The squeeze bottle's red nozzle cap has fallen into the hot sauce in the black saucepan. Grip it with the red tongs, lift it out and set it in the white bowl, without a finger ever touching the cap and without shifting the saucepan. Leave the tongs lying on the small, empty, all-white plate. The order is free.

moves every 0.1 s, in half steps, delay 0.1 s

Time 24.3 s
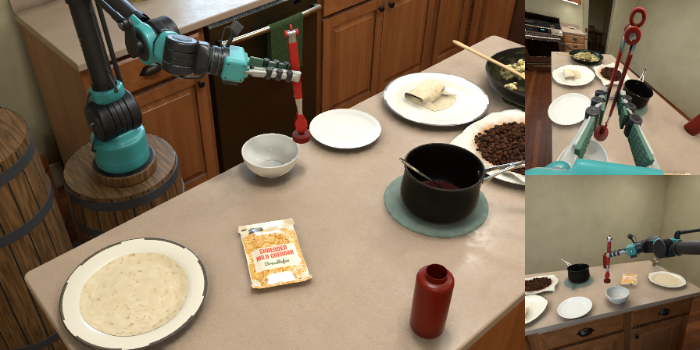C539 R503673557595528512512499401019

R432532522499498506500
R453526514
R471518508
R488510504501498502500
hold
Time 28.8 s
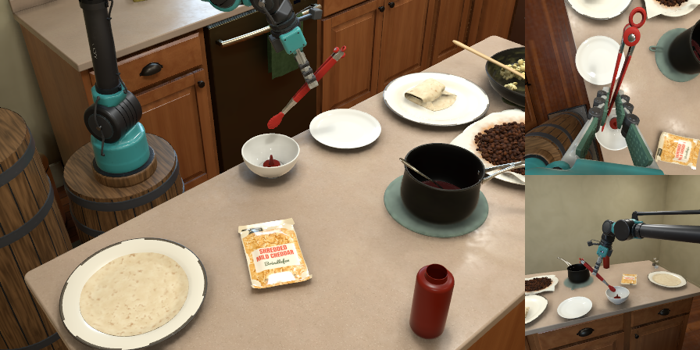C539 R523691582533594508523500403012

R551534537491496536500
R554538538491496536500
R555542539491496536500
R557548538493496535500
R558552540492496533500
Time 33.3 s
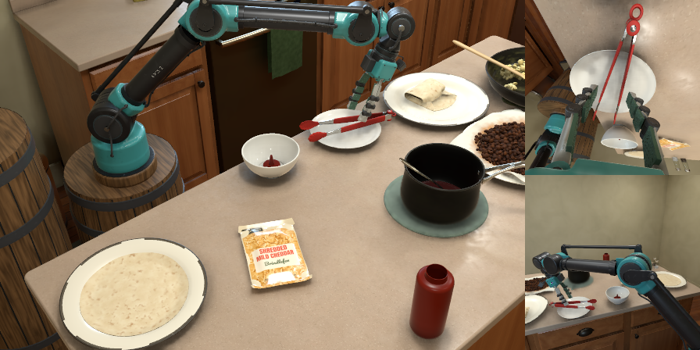C539 R556727604462592488531500405061

R475436503
R478452503
R484470502
R491484501
hold
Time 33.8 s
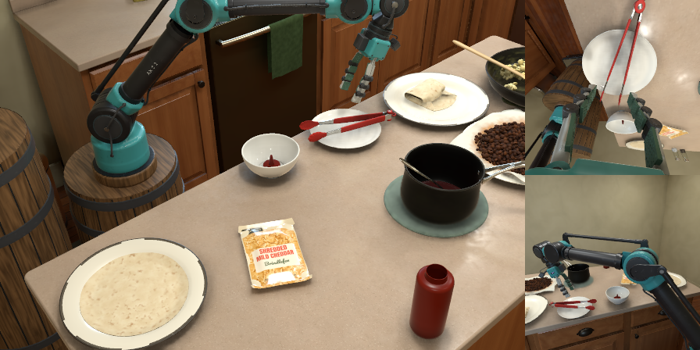C539 R551713605462592488531500405062

hold
hold
hold
hold
hold
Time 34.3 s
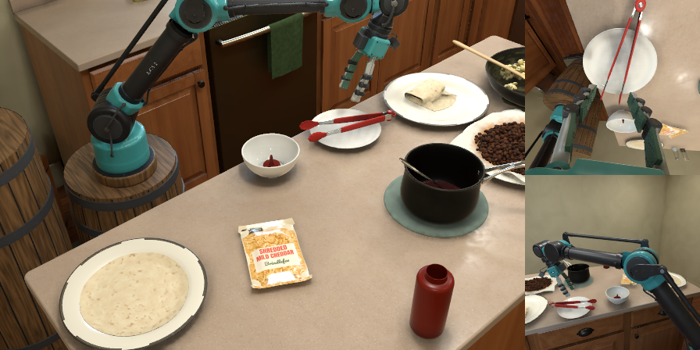C539 R551712605462592488531500405062

R498498501
hold
hold
hold
hold
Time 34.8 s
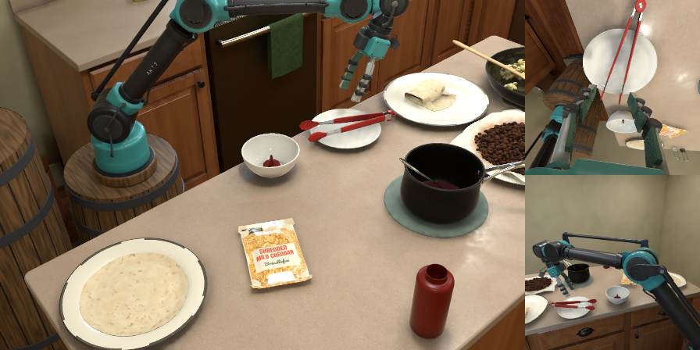C539 R551713605462592488531500405062

hold
hold
hold
hold
hold
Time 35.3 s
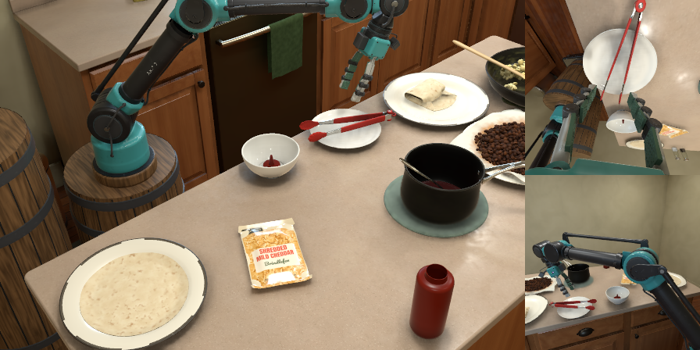C539 R551713605462592488531500405062

hold
hold
hold
hold
hold
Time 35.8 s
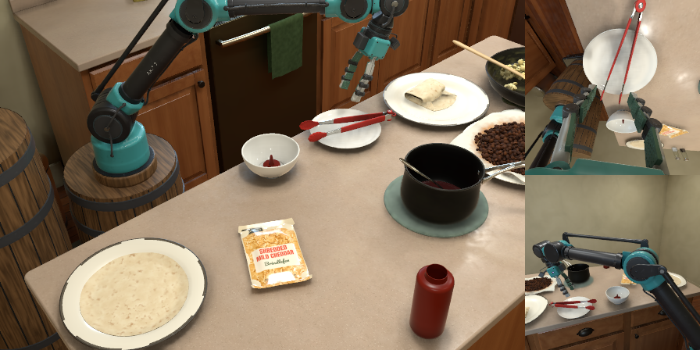C539 R551713605462592488531500405062

hold
hold
hold
hold
hold
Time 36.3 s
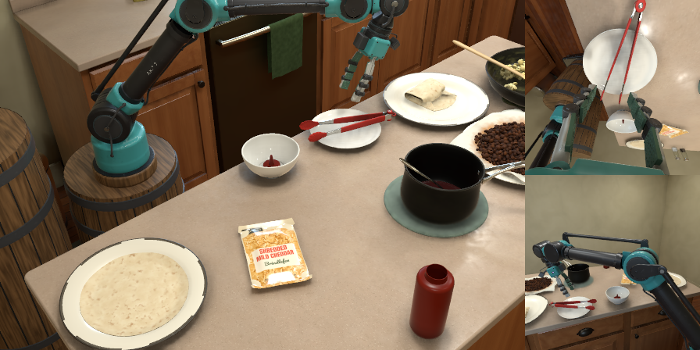C539 R551713605462592488531500405062

done
